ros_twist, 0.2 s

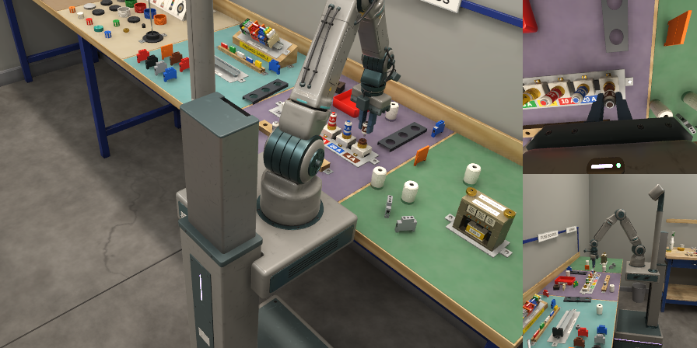R 480 123 100, 1 0 -100, 1 -100 0, 20. Base. Camera -638 -689 968, 52 59 -62, 77 -64 3

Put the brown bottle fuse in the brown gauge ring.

twist: {linear: {x: 0.002, y: -0.001, z: -0.030}, angular: {x: 0.00, y: 0.00, z: 0.00}}
gripper: {position: 0.000}
cmd_vel: {linear: {x: 0.000, y: 0.000}, angular: {z: 0.00}}
